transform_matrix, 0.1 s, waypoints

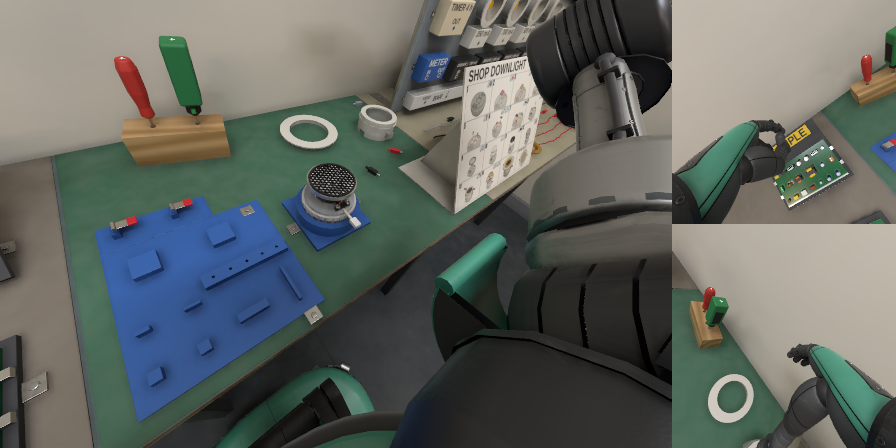R 630 -423 1134, 8 -3 -100, 93 37 7, 96, tips 15 -22 118, 21 115 119, 4 115 120, -13 116 116, -28 113 96. L 540 265 1102, 0 0 -100, -100 0 0, 0, tips 33 -78 95, 28 -109 121, 5 -40 64, -10 -38 59, -22 -37 55. Base. Head -37 41. Camera 172 -51 1182, 42 -45 -79, -58 -80 15
right matrix: -0.370 0.925 0.084 0.630 0.927 0.373 -0.028 -0.423 -0.057 0.068 -0.996 1.134; gripper: 0.096; thumb: 0.015 -0.022 0.118; index: 0.021 0.115 0.119; middle: 0.004 0.115 0.120; ring: -0.013 0.116 0.116; little: -0.028 0.113 0.096
left matrix: -0.001 -1.000 -0.001 0.540 -1.000 0.001 -0.004 0.265 0.004 0.001 -1.000 1.102; gripper: 0.000; thumb: 0.033 -0.078 0.095; index: 0.028 -0.109 0.121; middle: 0.005 -0.040 0.064; ring: -0.010 -0.038 0.059; little: -0.022 -0.037 0.055
base: 0.000 0.000 0.000
head: -0.644 0.716

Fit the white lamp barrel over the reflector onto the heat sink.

right matrix: -0.131 0.987 0.090 0.649 0.990 0.135 -0.043 -0.455 -0.054 0.084 -0.995 1.126; gripper: 0.095; index: 0.021 0.115 0.118; little: -0.028 0.114 0.095
left matrix: -0.001 -1.000 -0.001 0.540 -1.000 0.001 -0.005 0.265 0.005 0.001 -1.000 1.102; index: 0.028 -0.110 0.121; ring: -0.010 -0.037 0.058; little: -0.021 -0.037 0.055
base: 0.000 -0.001 0.001
head: -0.643 0.716
